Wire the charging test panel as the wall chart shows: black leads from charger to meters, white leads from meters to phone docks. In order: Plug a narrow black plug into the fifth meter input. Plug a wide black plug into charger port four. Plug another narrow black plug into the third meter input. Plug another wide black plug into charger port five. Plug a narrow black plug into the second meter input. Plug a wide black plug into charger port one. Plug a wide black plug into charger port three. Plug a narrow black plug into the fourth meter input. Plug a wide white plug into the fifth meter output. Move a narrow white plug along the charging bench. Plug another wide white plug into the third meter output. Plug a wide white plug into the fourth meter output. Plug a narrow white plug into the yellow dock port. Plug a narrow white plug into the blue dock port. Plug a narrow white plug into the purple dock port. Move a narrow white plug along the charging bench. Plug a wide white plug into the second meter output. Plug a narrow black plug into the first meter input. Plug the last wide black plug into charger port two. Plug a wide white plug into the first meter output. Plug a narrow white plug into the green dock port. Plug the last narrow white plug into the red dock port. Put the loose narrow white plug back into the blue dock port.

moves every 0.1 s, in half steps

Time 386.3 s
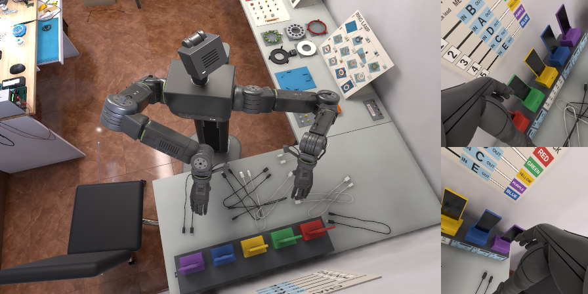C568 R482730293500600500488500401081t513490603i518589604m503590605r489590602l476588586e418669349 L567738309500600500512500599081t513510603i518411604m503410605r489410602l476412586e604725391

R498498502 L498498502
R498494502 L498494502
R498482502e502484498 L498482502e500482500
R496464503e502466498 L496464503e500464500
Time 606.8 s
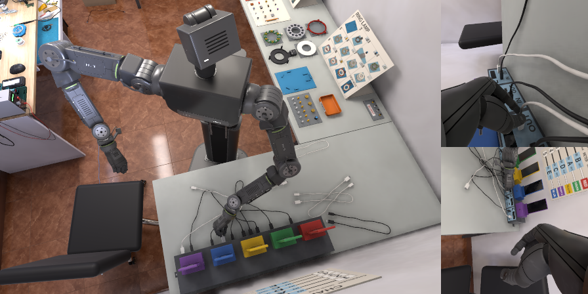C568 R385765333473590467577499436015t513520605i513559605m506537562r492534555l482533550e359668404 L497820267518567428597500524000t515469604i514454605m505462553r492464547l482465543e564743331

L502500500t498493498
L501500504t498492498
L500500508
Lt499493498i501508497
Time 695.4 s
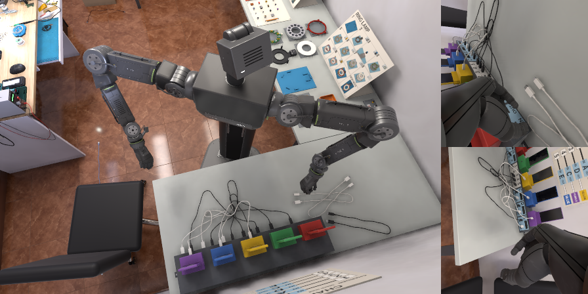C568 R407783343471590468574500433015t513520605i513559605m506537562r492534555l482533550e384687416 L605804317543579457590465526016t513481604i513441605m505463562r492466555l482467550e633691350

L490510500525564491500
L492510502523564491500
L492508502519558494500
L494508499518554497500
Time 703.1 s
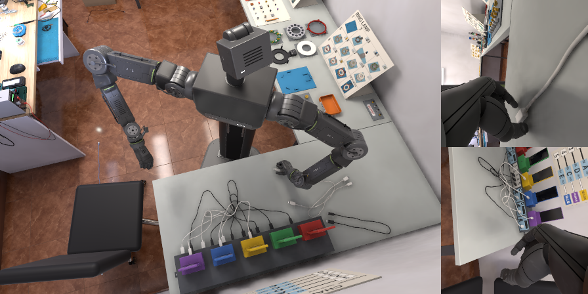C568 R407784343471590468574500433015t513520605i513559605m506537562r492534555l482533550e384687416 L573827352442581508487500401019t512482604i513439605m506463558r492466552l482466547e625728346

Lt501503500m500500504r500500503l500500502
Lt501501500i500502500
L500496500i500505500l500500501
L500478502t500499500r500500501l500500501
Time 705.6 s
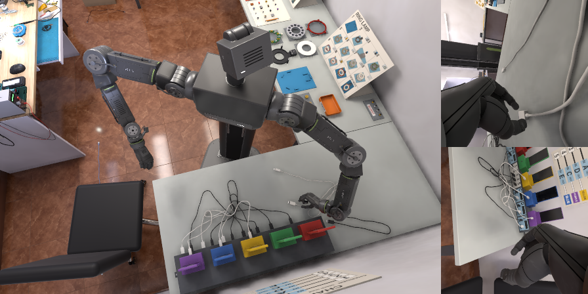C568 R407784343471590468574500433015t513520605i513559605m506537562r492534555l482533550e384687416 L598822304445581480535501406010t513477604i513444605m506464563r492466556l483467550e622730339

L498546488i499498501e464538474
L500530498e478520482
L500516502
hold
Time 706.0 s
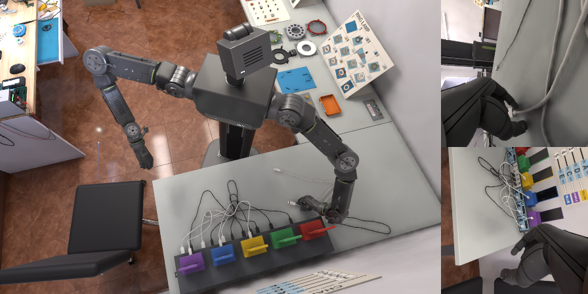C568 R407784343471590468574500433015t513520605i513559605m506537562r492534555l482533550e384687416 L598827303445581480535500406013t512478604i512443606m506464563r492466555l482467550e617735335

hold
Lt500498501i500504500
Lt500496501i500506500
Li501506500
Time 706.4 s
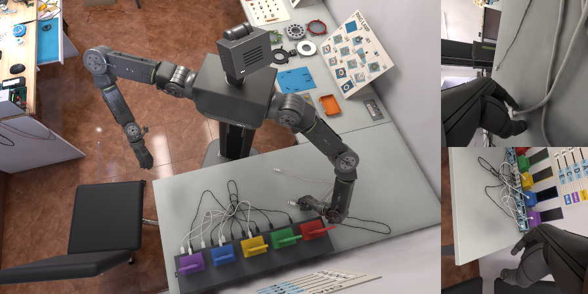C568 R407784343471590468574500433015t513520605i513559605m506537562r492534555l482533550e384687416 L598827303445581480535500406010t512477605i512445606m506464563r492466555l482467550e617735335

Lt501494500i501508500
Lt501493499i501508499
Lt500493499i501509499
Lt500494500i501509499
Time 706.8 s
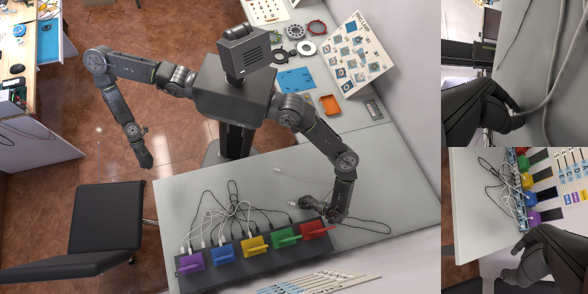C568 R407784343471590468574500433015t513520605i513559605m506537562r492534555l482533550e384687416 L598827303445581480535500406000t512469604i513450606m506464563r492466555l482467550e617735335

Lt500496500i501508499
Lt500496500i501509498
Lt500495500i501509498
Lt500494500i501508498
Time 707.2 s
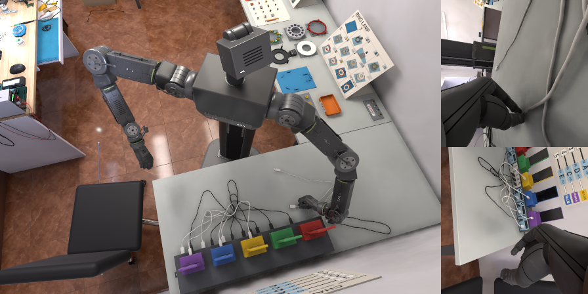C568 R407784343471590468574500433015t513520605i513559605m506537562r492534555l482533550e384687416 L598827303445581480535500406000t512467605i514455606m506464563r492466555l482467550e617735335

Lt500493499
Lt501492497i502509497m500500499
Lt502487495i503515495m500500497r500500498l500499498
Lt502482492i503520491l501500498
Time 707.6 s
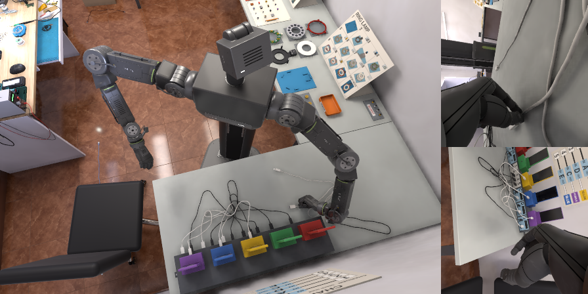C568 R407784343471590468574500433015t513520605i513559605m506537562r492534555l482533550e384687416 L598827303445581480535500406000t512466605i514455606m506464562r492466555l482467549e617735335

Li503519492m500500497r500500497l501500498
Lm500500497l501500498
Lr500500498
Lm500500497r500500498l500500498
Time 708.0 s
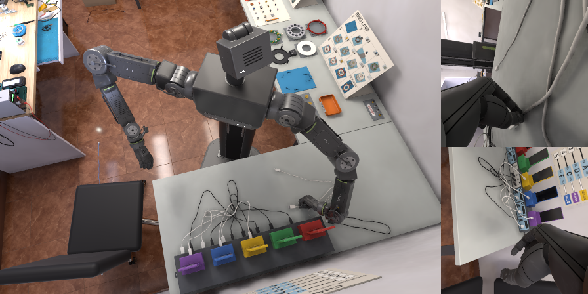C568 R407784343471590468574500433015t513520605i513559605m506537562r492534555l482533550e384687416 L598827303445581480535500406000t512466605i514456606m506463557r492466551l482467546e617735335

Lr500500498l500500498
L499502504500498500500m500500497r500500498
L491500518500492500500r500500498l500499498
L481498536498484500500m500500498r500500498
L473496552500476500500m500499498r500499498
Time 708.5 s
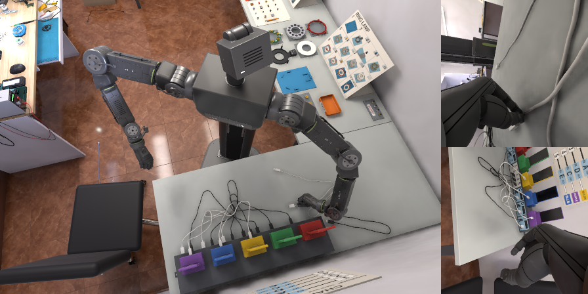C568 R407784343471590468574500433015t513520605i513559605m506537562r492534555l482533550e384687416 L596827306447581477540500408000t512466605i514457605m506463554r492466549l482466544e619733337

L471496561500474500500l500499499
L470496563500472500500
L469498561500474500500r500499499
L469500559500474500500
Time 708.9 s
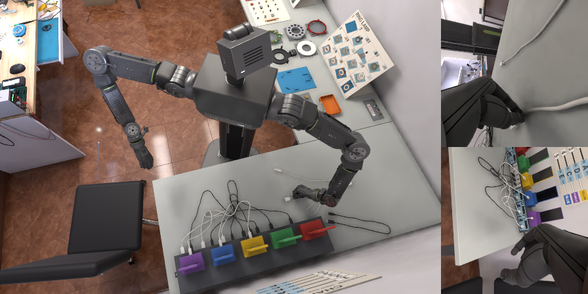C568 R407784343471590468574500433015t513520605i513559605m506537562r492534555l482533550e384687416 L591827315451581468554500416000t512466605i514457606m506462553r492465548l482465543e625726343

L471500559500474502500t502484494i503516493
L472500556500474502500t501489496i502511496r499499499
L475500552500476500500t501490497i502510497r499499500
L483500536500484500500m500500501
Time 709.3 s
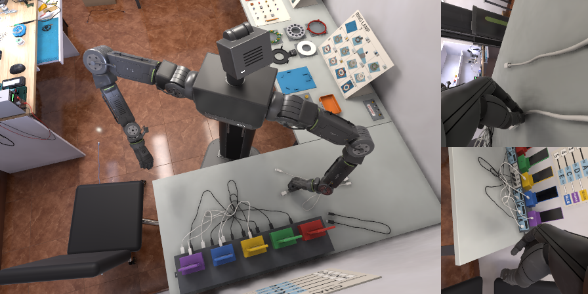C568 R407784343471590468574500433015t513520605i513559605m506537562r492534555l482533550e384687416 L586827324456581462566500425000t513467605i515458605m506462553r491464547l482465543e628722347

Lr500500501l500500501
Lt500489497i500508497
Lm500500501
Lt502489497
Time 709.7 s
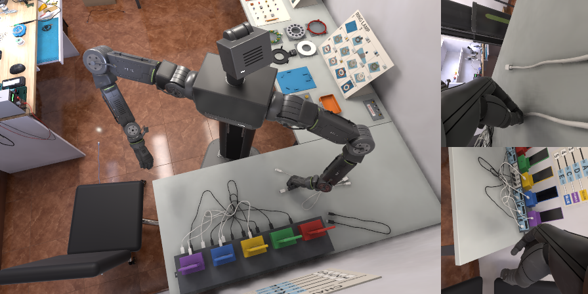C568 R407784343471590468574500433015t513520605i513559605m506537562r492534555l482533550e384687416 L586827326457581461567500426000t510467605i515461604m506463554r491464548l482465544e629721348

Lt503488497
Li501507497
L498500500
hold
hold
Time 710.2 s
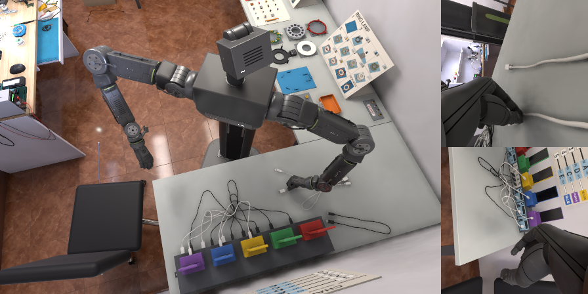C568 R407784343471590468574500433015t513520605i513559605m506537562r492534555l482533550e384687416 L586827326457581461567500426000t510466606i514459605m506462554r491464548l482465544e629721348

hold
Lr500500501
Lt503495498i500502499m500501502l501501502
Lt503506499i499491501m500500505r500501504l500501502
Lt503514499i499483501r500503504l501502505
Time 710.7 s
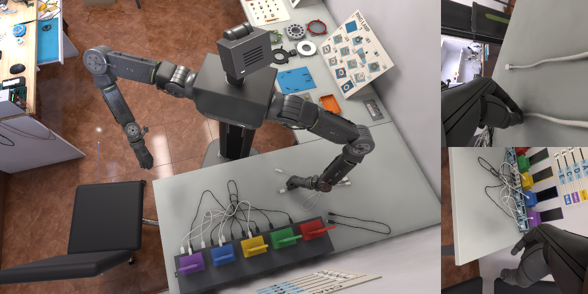C568 R407784343471590468574500433015t513520605i513559605m506537562r492534555l482533550e384687416 L586827326457581461567500426000t511468605i514456605m506463558r492465551l482466546e629721348

Lt502514499i498482500m500500505r500501505l500500503
Lt501513500i499488500m500500502r500500504
Lt500505500m500500502l500500501
Li500499500
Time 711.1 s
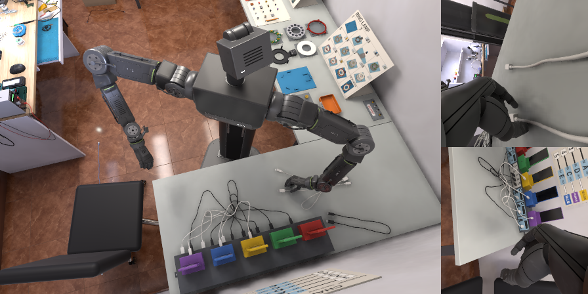C568 R407784343471590468574500433015t513520605i513559605m506537562r492534555l482533550e384687416 L586827325457581461567500426017t513481605i513441605m506463561r492466555l482466549e629721348

hold
Lm500500501l500500501
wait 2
L498496500
L498482500
L496466499500502500500
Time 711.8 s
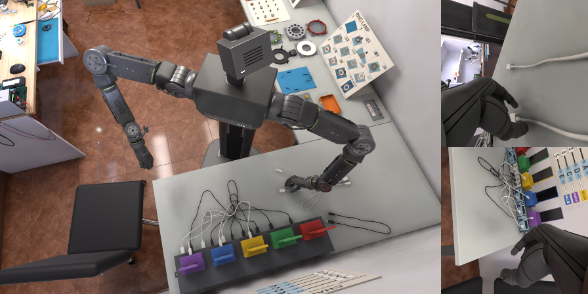C568 R407784343471590468574500433015t513520605i513559605m506537562r492534555l482533550e384687416 L585826325457581461567500426016t513481605i513441605m506463562r492466555l482467550e629720347

L491464496500518500500
L486472491500534502500
L481484487500550502500
L479490486500558500500
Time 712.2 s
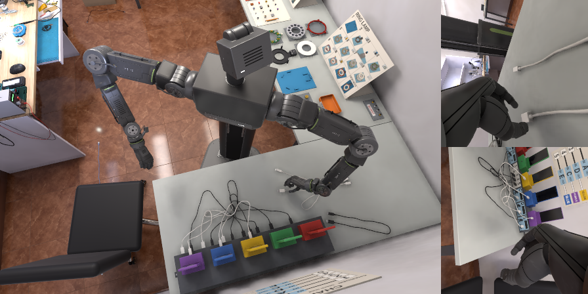C568 R407784343471590468574500433015t513520605i513559605m506537562r492534555l482533550e384687416 L583821324449581470551501414016t513481605i513441605m506463562r492466555l482467550e629718345

L478494484500560500500
L478496484500558498500
L481496487500548500500
L484496491500536500500
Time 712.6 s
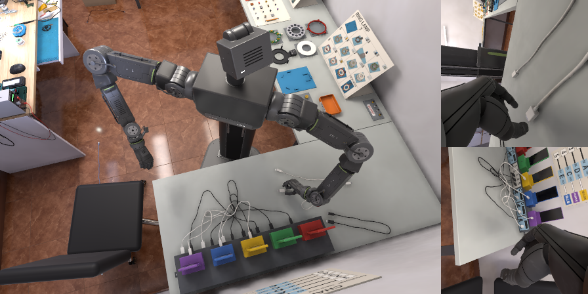C568 R407784343471590468574500433015t513520605i513559605m506537562r492534555l482533550e384687416 L579820322443581488521500402016t513481605i513441605m506463562r492466555l482467550e626723341

L491498496500522500500
hold
hold
hold
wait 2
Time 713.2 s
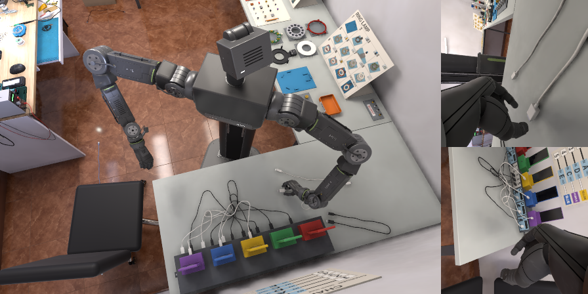C568 R407784343471590468574500433015t513520605i513559605m506537562r492534555l482533550e384687416 L578820322442581492514500401016t513481605i513441605m506463562r492466555l482467550e625724340

L505502503498504513500
L509508504496510523500
L511518504495512527500
L509526504496510523500
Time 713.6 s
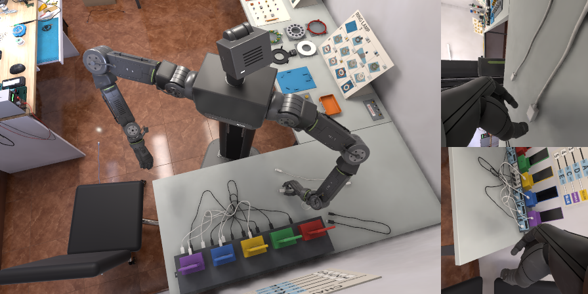C568 R407784343471590468574500433015t513520605i513559605m506537562r492534555l482533550e384687416 L579821322434575493510500400016t513481605i513441605m506463562r492466555l482467550e624727341

L507534505
L503538504499502506500
L500530502
hold
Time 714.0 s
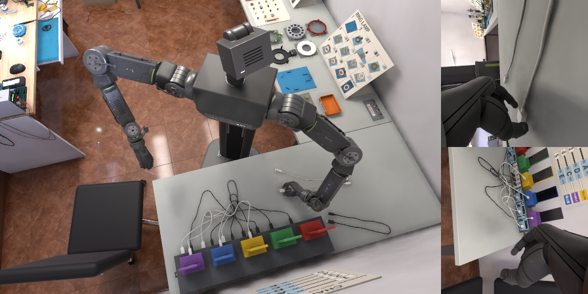C568 R407784343471590468574500433015t513520605i513559605m506537562r492534555l482533550e384687416 L579827322429570495508500400016t513481605i513441605m506463562r492466555l482467550e621734341

hold
hold
L500498502t501497500i500503500
Lt501494500i500505500
hold
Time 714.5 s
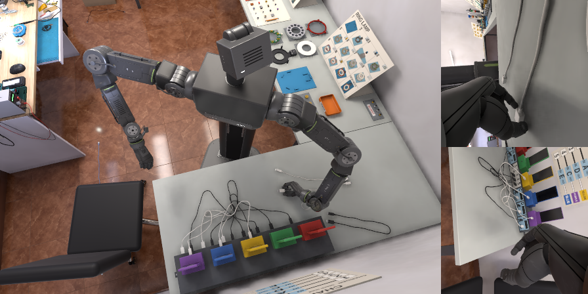C568 R407784343471590468574500433015t513520605i513559605m506537562r492534555l482533550e384687416 L579827322429571494508500400013t512478605i513443605m506463562r492466555l482467550e620734341

Lt500495500i500505500
Lt500495500i500505500
Lt500495500i501505500
Lt500499499i500502499
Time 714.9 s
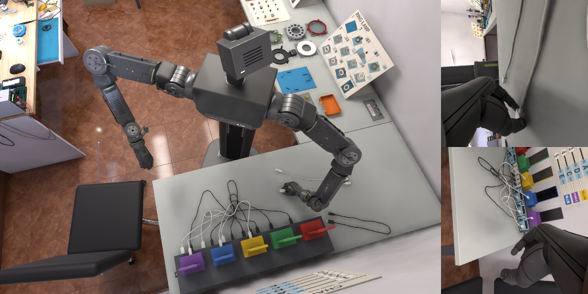C568 R407784343471590468574500433015t513520605i513559605m506537562r492534555l482533550e384687416 L579827322429571494508500400007t512474605i513447606m506463562r492466555l482467550e620734341

Lt501494498i501507498m500501499r500500499
Lt501488496i502512496m500500497r500500497l501500498
Lt501485495i502514495
Lm500500497
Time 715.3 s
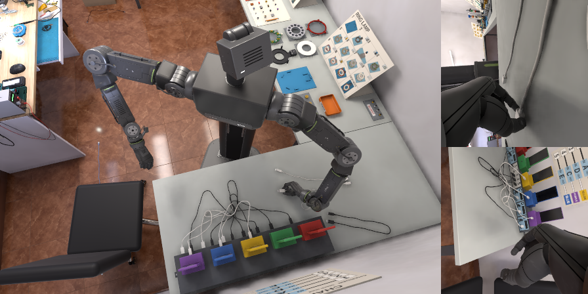C568 R407784343471590468574500433015t513520605i513559605m506537562r492534555l482533550e384687416 L579827322429571494508500400005t513473604i513449605m506463560r492466553l482467548e620734341

Lm500500497r500500498l501500498
Lt502486495r500500498
Lm500500497r500500498l500500498
hold
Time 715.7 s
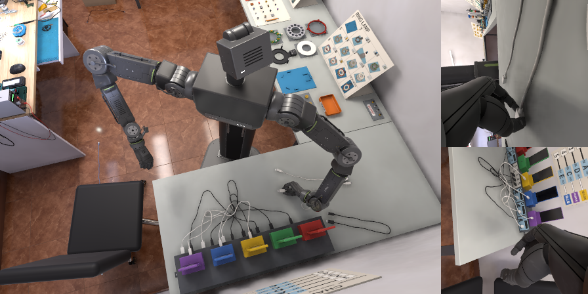C568 R407784343471590468574500433015t513520605i513559605m506537562r492534555l482533550e384687416 L579827322429571494508500400005t513473604i513448605m506463557r492466551l483467546e620734341

L500498502m500500498r500500498l500500498
Lm500500498r500500498
hold
Lm500500498r500499498l500499498
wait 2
L500472500
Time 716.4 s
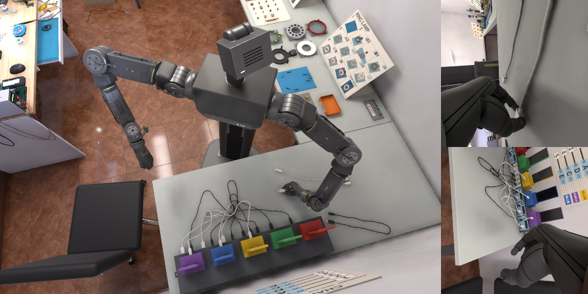C568 R407784343471590468574500433015t513520605i513559605m506537562r492534555l482533550e384687416 L579827322429571494508500400005t513473604i513448605m506463553r492465548l482466543e621734341

L500448498500498500500
L497432493500482500500m500499499r500499499l500499500
L491434487500462500500
L488444480500444500500
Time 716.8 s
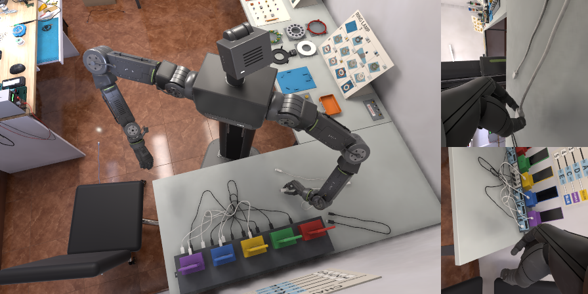C568 R407784343471590468574500433015t513520605i513559605m506537562r492534555l482533550e384687416 L579818321431571488516500401005t513473604i513448605m506462552r492465547l482465543e625725342

L485454474500434502500
L482466473500430502500
L482476473500428502500
L482486473498428500500
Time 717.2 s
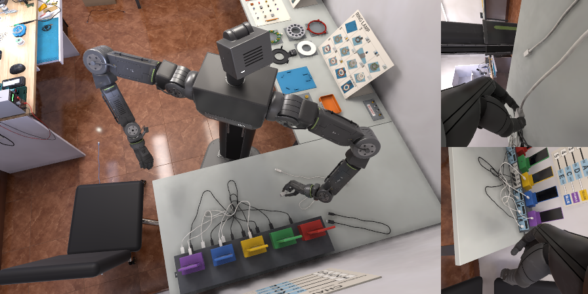C568 R407784343471590468574500433015t513520605i513559605m506537562r492534555l482533550e384687416 L576811316440571463553500415005t513473604i513448605m506462552r492464547l482465543e629715343

L484492472498428500500
L482496473498428500500
L482500473500428500500
L482502473500428500500
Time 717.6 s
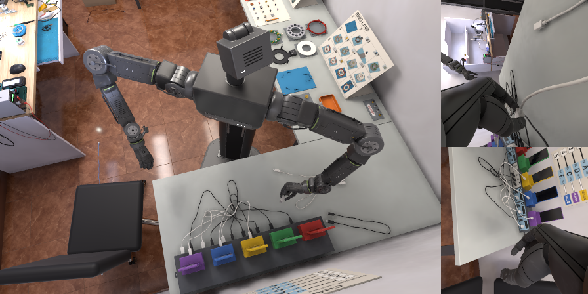C568 R407784343471590468574500433015t513520605i513559605m506537562r492534555l482533550e384687416 L573810310460571441583500444005t513473604i513448605m506462552r492464547l482465543e631711345

L482504473500428500500
L479506467500428500500e504536552
L476510462500430500500
L477514458500434500500
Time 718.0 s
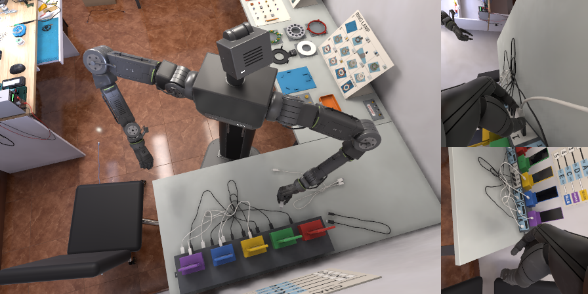C568 R407784343471590468574500433015t513520605i513559605m506537562r492534555l482533550e384687416 L570811303488571431598500482005t513473604i513448605m506462552r492464547l482465543e631716352

L485520454498438500500
L498524449498448498500
L506528448500458498500
L510532445500468500500
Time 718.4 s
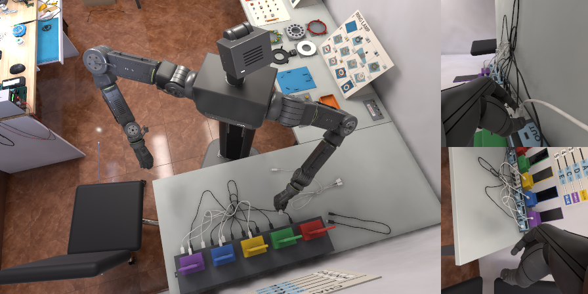C568 R407783343471590468574500433015t513520605i513559605m506537562r492534555l482533550e384687416 L569815295510571430599500514005t513473604i513448605m506462552r492464547l482465543e622738376

L510532449500476500500
L509524464500484500500
hold
hold
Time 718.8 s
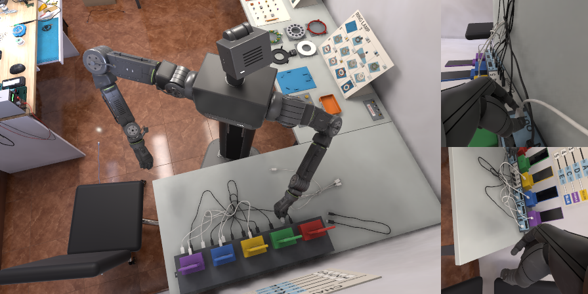C568 R407784343471590468574500433015t513520605i513559605m506537562r492534555l482533550e384687416 L571819288518571432597500525005t513473604i513448605m506462552r492464547l482465543e614748379

hold
hold
L499500496494500501500
L498502492493498503500
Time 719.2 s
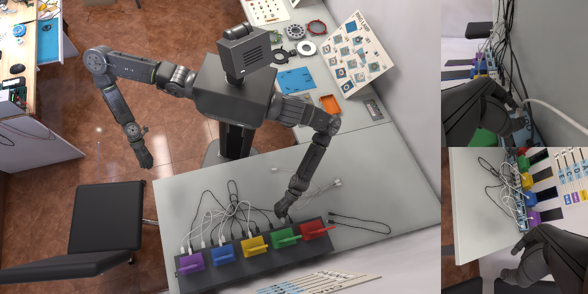C568 R407784343471590468574500433015t513520605i513559605m506537562r492534555l482533550e384687416 L571819288518570431597500525005t513473604i513448605m506462552r492464547l482465543e614748379

L498504488493498503500
L500504488
L500502488
L500502488
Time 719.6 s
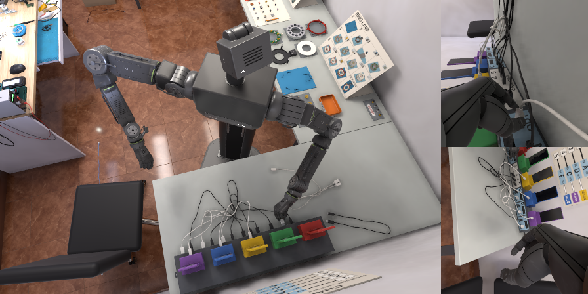C568 R407784343471590468574500433015t513520605i513559605m506537562r492534555l482533550e384687416 L571820286517568429597502526005t513473604i513448605m506462552r492464547l482465543e614748376

L500500490
L501500494
hold
L503500495
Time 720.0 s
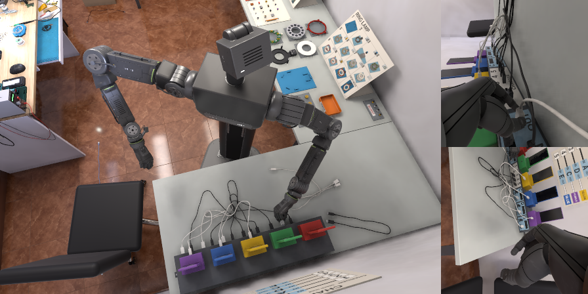C568 R407784343471590468574500433015t513520605i513559605m506537562r492534555l482533550e384687416 L571820285517569429597502526005t513473604i513449605m506462552r492464547l482465543e614749375

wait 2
L502500498
Lt501483494i503518493m500500501
Lt503472488i506528486r499500501
Lt504465482i508534480
Lt504465481i508534479
